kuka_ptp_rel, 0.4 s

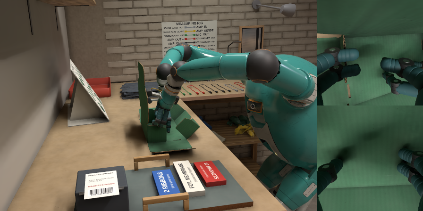R joints 134 45 -95 88 -72 79 -22, 536 -30 19, 1 -1 -100, 1 -100 1, 79, tips 0 -48 145, 12 48 147, -12 48 146. L joints 137 69 -99 103 -78 50 -32, 595 83 81, 35 -37 -86, -14 -93 35, 26, tips 0 22 129, 12 -22 131, -12 -20 130. Torso joints 340. Base. Camera 749 1202 455, -14 -95 -27, -99 16 -3

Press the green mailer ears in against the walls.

R: PTP_REL {A1 1.71, A2 0.80, A3 1.14, A4 0.13, A5 1.29, A6 2.07, A7 -0.14}
R: GRIP(93.9)
R: SET_thumb({thumb_x 0.0, thumb_y -3.9, thumb_z -0.3})
R: SET_index({index_x 0.0, index_y 3.8, index_z -0.7})
R: SET_middle({middle_x 0.0, middle_y 4.7, middle_z 0.1})
L: PTP_REL {A1 0.21, A2 0.16, A3 -0.03, A4 0.49, A5 -0.27, A6 0.01, A7 0.47}
L: GRIP(27.5)
L: SET_middle({middle_x 0.0, middle_y -1.2, middle_z 1.2})
